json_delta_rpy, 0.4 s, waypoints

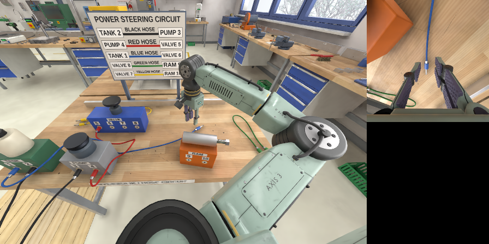R 641 -185 101, 3 -7 -100, 92 40 0, 33. Base. Head -16 44. Camera 235 -23 501, 69 -20 -69, -28 -96 0

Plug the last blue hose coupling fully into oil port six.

{"arm": {"position": {"x": 8.7, "y": -27.7, "z": -31.1}, "rotation": {"roll": 0.0, "pitch": 0.0, "yaw": -2.0}}, "base": {"forward": 0.1, "left": -0.1, "turn_left": 0.0}}
